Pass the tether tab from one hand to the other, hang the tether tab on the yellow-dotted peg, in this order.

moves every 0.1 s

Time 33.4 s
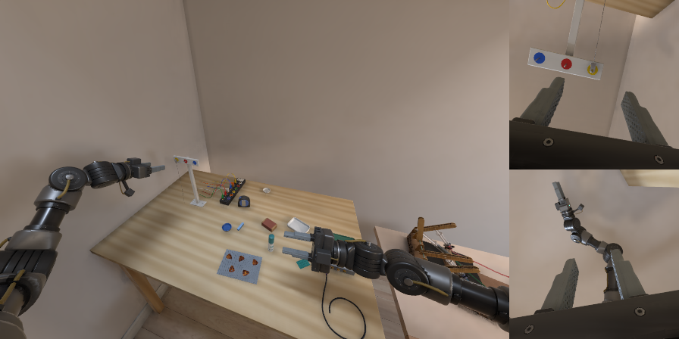C532 R518615328403503525492591458040e633597270 L387600414530536588405500532069e367601297

hold
hold
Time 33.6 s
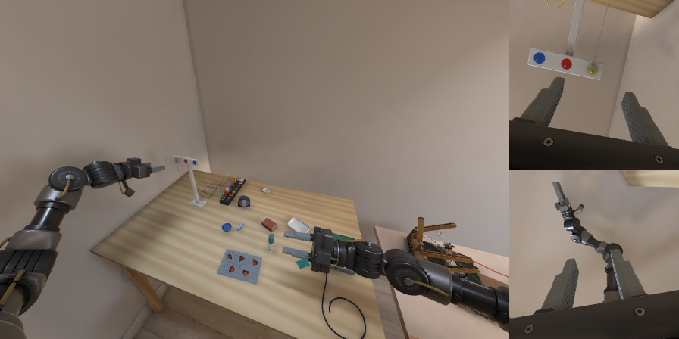C532 R518615328403503525492591458040e633597270 L387600414530536588405500532069e367601297

hold
hold
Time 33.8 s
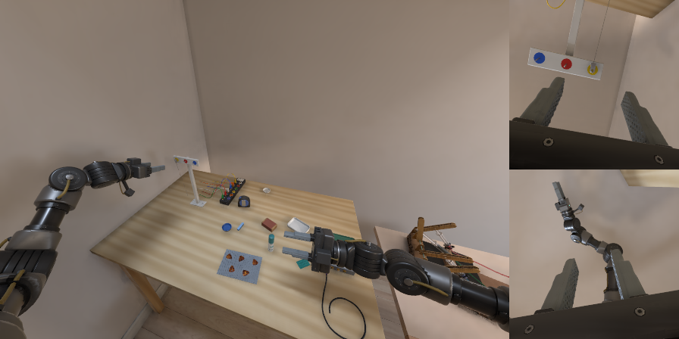C532 R518615328403503525492591458040e633597270 L387600414530536588405500532069e367601297

hold
hold
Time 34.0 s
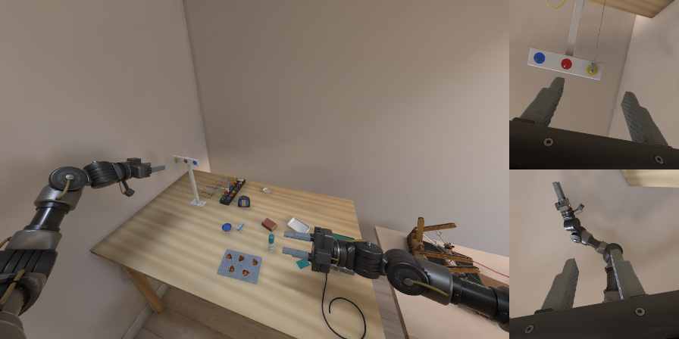C532 R518615328403503525492591458040e633597270 L387600414530536588405500532069e367601297

hold
hold
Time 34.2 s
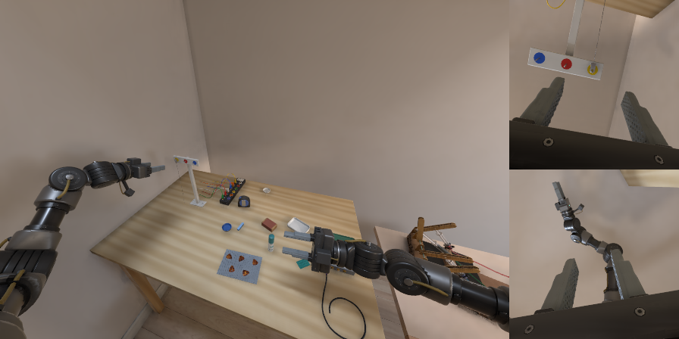C532 R518615328403503525492591458040e633597270 L387600414530536588405500532069e367601297

hold
hold
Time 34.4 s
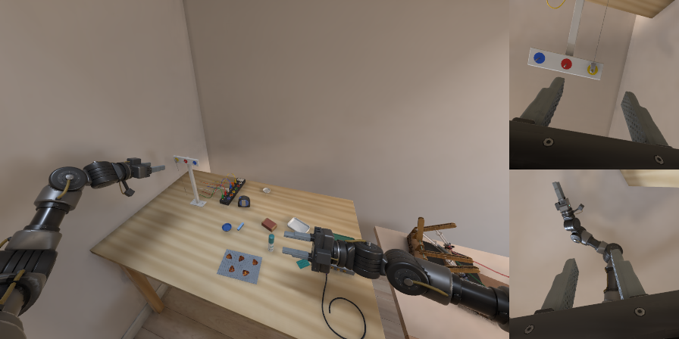C532 R518615328403503525492591458040e633597270 L387600414530536588405500532069e367601297

hold
hold
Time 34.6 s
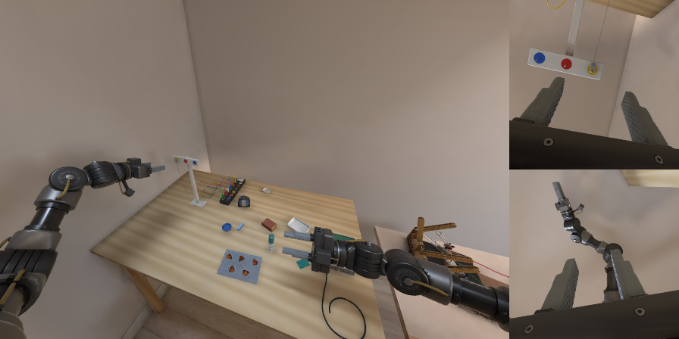C532 R518615328403503525492591458040e633597270 L387600414530536588405500532069e367601297

hold
hold
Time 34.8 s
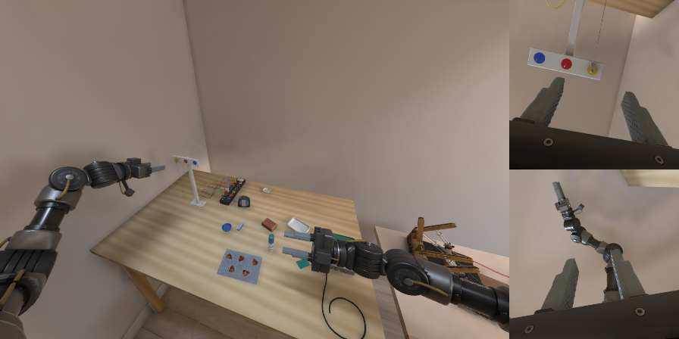C532 R518615328403503525492591458040e633597270 L387600414530536588405500532069e367601297

hold
hold
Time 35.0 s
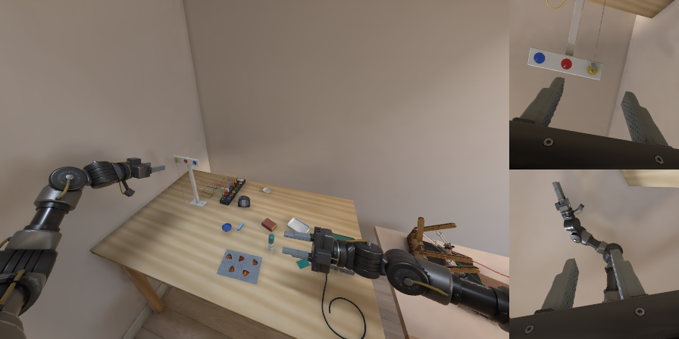C532 R518615328403503525492591458040e633597270 L387600414530536588405500532069e367601297

hold
hold
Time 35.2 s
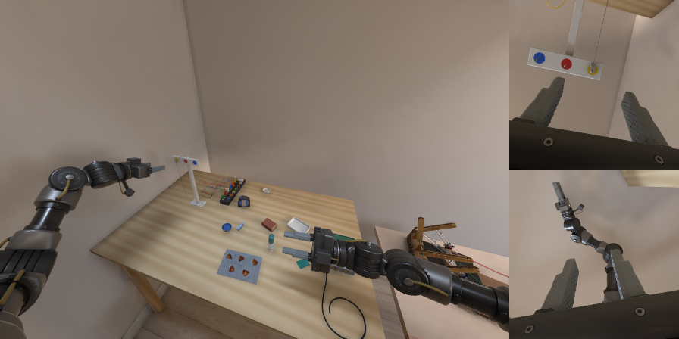C532 R518615328403503525492591458040e633597270 L387600414530536588405500532069e367601297

hold
hold
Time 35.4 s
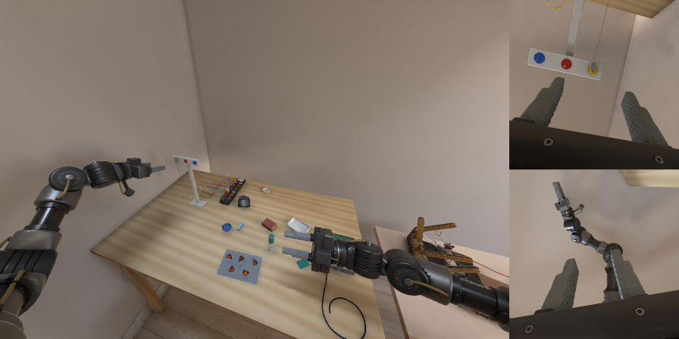C532 R518615328403503525492591458040e633597270 L387600414530536588405500532069e367601297

hold
hold
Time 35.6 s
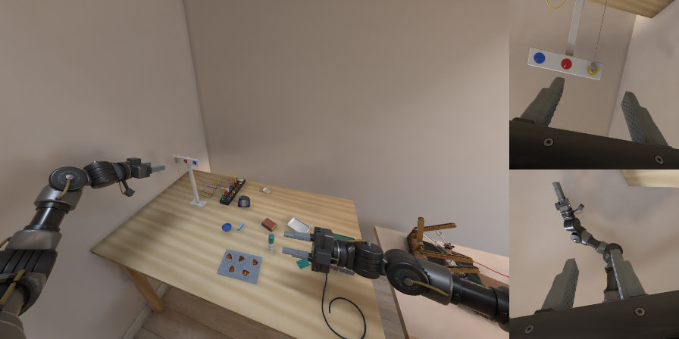C532 R518615328403503525492591458040e633597270 L387600414530536588405500532069e367601297

hold
hold
